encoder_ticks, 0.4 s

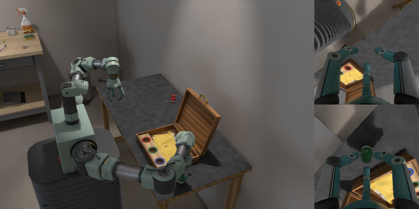R joints 97 48 -96 98 -120 108 85, 511 -272 68, 0 -1 -100, -35 94 0, 42, tips 0 -29 147, 25 14 146, -25 15 146. L joints 131 70 -100 126 -110 131 95, 327 339 220, 0 0 -100, 8 100 0, 46, tips 0 31 147, 27 -15 147, -27 -16 147. Torso joints 255. Base. Camera -45 -1162 1217, 34 75 -56, 92 -39 3
3154,2589,957,3165,682,3275,3018,42,0,-29,147,25,14,146,-25,15,146,3535,2847,907,3478,794,3544,3134,46,0,31,147,27,-15,147,-27,-16,147,255,0,0,2048

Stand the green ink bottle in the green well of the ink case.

3134,2590,958,3167,674,3258,3029,42,0,-29,147,25,14,146,-26,15,146,3535,2847,907,3478,794,3544,3134,46,0,31,147,27,-16,147,-27,-16,147,255,0,0,2048
